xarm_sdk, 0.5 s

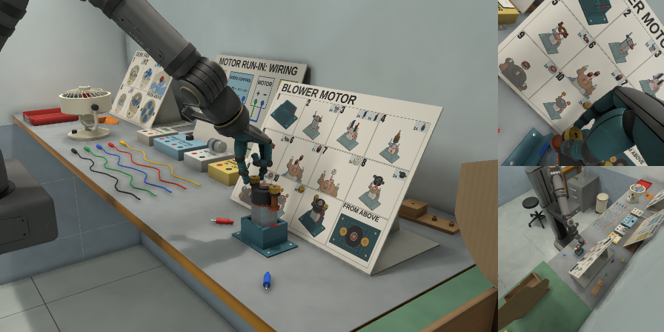R 516 -180 122, 1 -1 -100, 100 -2 1, 10, tips 14 23 105, 13 54 105, 5 38 58. Base. Camera 18 -863 411, 55 78 -30, 81 -58 -1
arm.set_servo_cartesian([516.3, -180.0, 121.7, 179.2, 0.8, 88.7])
arm.set_gripper_position(106)
arm.move_thumb(13.7, 23.4, 105.1)
arm.move_index(12.8, 54.4, 105.4)
arm.move_middle(5.4, 37.7, 58.2)
base.move(0.0, 0.0, 0.0)

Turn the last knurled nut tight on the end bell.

arm.set_servo_cartesian([516.3, -180.3, 121.7, 179.2, 0.8, 88.7])
arm.set_gripper_position(59)
arm.move_thumb(-1.5, 27.0, 104.1)
arm.move_index(27.2, 51.0, 104.5)
arm.move_middle(5.4, 37.6, 57.3)
base.move(-0.1, 0.0, 0.0)
